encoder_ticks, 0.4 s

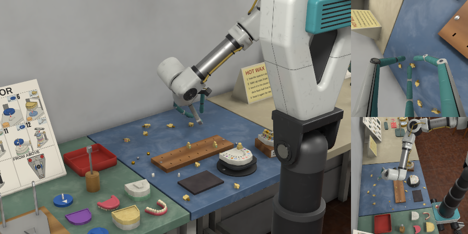R joints 77 16 -125 78 53 -81 -17, 666 -208 53, 31 -57 -76, -6 78 -62, 27, tips 0 -20 199, 17 10 199, -17 10 199. Torso joints 516. Base. Camera -753 878 869, 74 -52 -42, -58 -82 -1
2920,2226,628,2935,2646,1127,1851,27,0,-20,199,17,10,199,-17,10,199,516,0,0,2048

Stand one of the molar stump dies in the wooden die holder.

2843,2134,628,2716,2602,1140,1572,27,0,-20,199,18,10,199,-18,10,199,515,0,0,2048
